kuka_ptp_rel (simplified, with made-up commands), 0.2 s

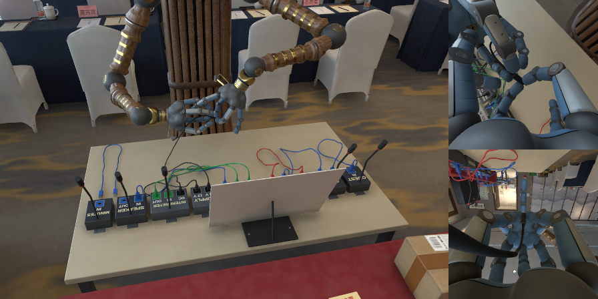R joints 88 30 -103 107 109 -71 -126, 519 -44 206, -1 99 -12, -73 7 68, 43, tips 0 -31 179, 32 0 179, 0 32 179, -31 0 179. L joints 50 73 -108 123 75 -51 73, 518 -14 179, 0 -57 -82, -100 0 0, 4, tips 0 11 161, 116 0 177, 0 -13 161, -116 0 176. Torso joints 384. Base. Camera 1768 -221 965, -79 15 -60, 19 98 0

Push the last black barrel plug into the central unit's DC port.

R: PTP_REL {A1 -0.23, A2 -0.39, A3 -0.21, A4 -0.39, A5 -0.36, A6 0.22, A7 -0.29}
R: GRIP(39.6)
R: SET_thumb({thumb_x 0.0, thumb_y 0.5, thumb_z -1.5})
R: SET_index({index_x -2.0, index_y 0.0, index_z -1.9})
R: SET_middle({middle_x 0.0, middle_y -1.4, middle_z -1.9})
R: SET_ring({ring_x 2.5, ring_y 0.0, ring_z -1.9})
L: GRIP(0.0)
